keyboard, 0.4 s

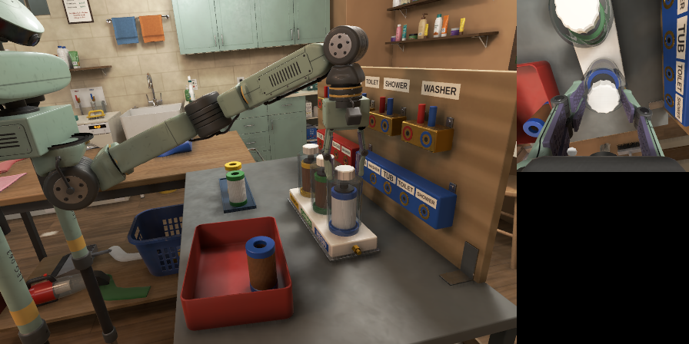R 165 242 624, 0 100 0, 100 0 -6, 52. Base. Camera 435, -3 35 94, 100 9 0

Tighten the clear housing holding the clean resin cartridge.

> r1 q51
